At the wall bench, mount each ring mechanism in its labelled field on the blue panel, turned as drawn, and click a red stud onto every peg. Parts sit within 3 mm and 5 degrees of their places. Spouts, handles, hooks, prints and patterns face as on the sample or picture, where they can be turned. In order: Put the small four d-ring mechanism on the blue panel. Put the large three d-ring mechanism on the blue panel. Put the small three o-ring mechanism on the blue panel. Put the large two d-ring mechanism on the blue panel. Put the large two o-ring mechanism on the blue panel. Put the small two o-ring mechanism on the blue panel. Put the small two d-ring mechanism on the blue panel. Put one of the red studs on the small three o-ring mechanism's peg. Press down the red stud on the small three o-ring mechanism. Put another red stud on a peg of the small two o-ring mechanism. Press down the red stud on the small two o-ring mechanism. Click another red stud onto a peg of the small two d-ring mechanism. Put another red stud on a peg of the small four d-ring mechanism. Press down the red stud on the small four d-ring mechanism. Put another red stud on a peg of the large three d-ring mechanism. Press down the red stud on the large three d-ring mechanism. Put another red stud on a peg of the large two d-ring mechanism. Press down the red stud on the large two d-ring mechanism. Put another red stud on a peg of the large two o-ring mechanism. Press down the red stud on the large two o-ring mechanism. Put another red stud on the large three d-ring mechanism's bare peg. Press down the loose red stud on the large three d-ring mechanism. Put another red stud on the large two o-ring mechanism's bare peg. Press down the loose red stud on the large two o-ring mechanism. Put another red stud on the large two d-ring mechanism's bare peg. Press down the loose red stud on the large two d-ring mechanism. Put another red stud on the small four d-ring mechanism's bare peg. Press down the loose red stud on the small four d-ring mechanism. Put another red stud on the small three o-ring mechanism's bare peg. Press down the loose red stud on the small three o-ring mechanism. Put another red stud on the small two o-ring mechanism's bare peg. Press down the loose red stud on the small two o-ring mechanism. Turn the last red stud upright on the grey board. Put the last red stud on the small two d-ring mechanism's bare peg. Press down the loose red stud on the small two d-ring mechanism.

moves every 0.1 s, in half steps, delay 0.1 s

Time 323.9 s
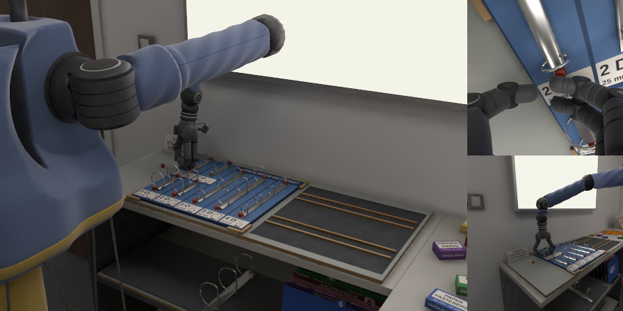C522 R453697723484598492545500411015t500479659i515515657m485519660e520568647

R470480512502502501500i500526510
R444482524506506492500
R420486541511508483500i500499498
R415494545509508479500i500484492
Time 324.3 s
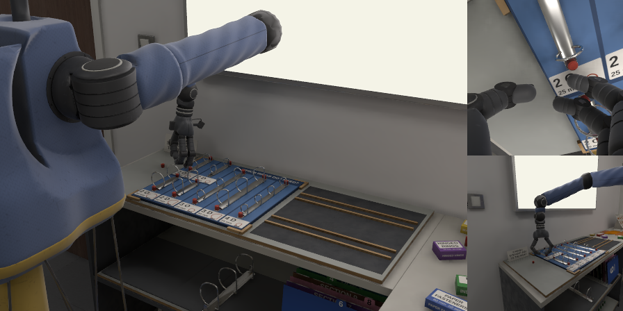C522 R447693727486599494544500410031t500477659i515541670m485521660e516565650

R426504541508506481500i500482492
R451514530506504487500i500488494
R473522514503502493500
R488516506
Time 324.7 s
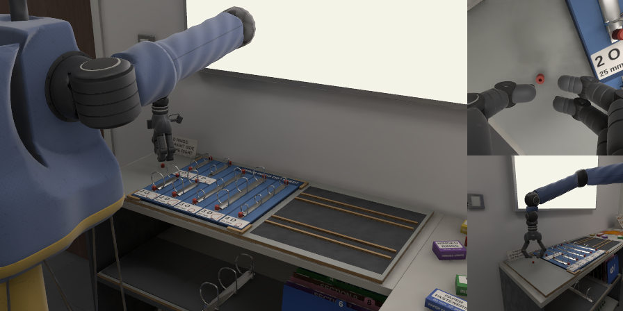C522 R432694735499600499540499408023t500477659i515524661m485521660e499564661

hold
hold
R498498499
hold
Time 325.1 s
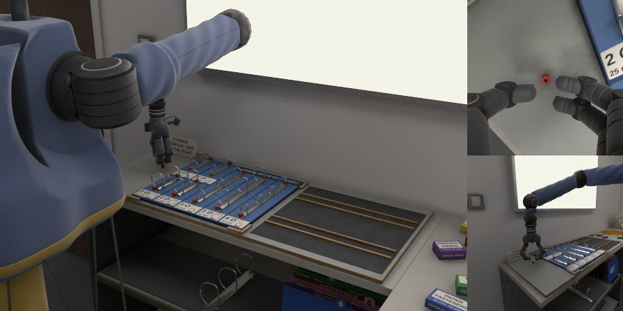C522 R431697736500600500539500408022t500477659i515522660m485521660e497566663

R498500499
hold
R498500499
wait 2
R496506499
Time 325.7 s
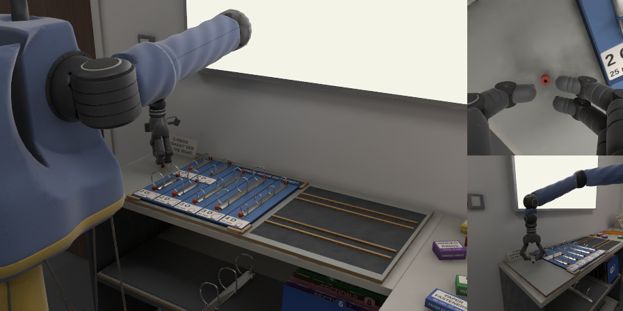C522 R431697736500600500539500408022t500477659i515522660m485521660e497566663

R496514499
R498518499
R500518500
R497512500
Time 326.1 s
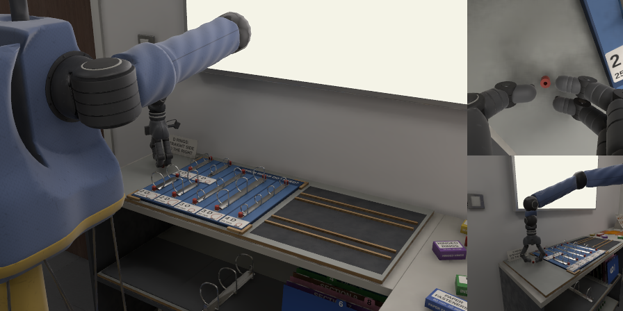C522 R431700736500600500539500408022t500477659i515522660m485521660e497568663

R497506500
R498502499
hold
hold
